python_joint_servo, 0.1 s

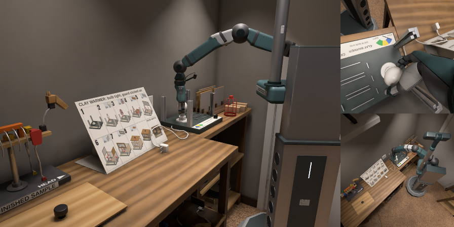R joints -80 61 64 55 -96, 200 600 116, 60 -4 -80, -80 5 -60, 75, tips 15 2 125, 21 91 126, 5 92 126. Torso joints 778. Base. Camera -1246 591 471, 96 5 -27, 6 -100 0
arm.servo_j([-1.399, 1.064, 1.123, 0.952, -1.678])
arm.gripper.move(0.075)
arm.move_thumb(0.015, 0.002, 0.125)
arm.move_index(0.021, 0.091, 0.126)
arm.move_middle(0.005, 0.092, 0.126)
torso.move(0.778)
base.move(0.000, 0.000, 0.000)

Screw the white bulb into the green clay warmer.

arm.servo_j([-1.400, 1.008, 1.234, 0.906, -2.165])
arm.move_thumb(0.016, 0.002, 0.125)
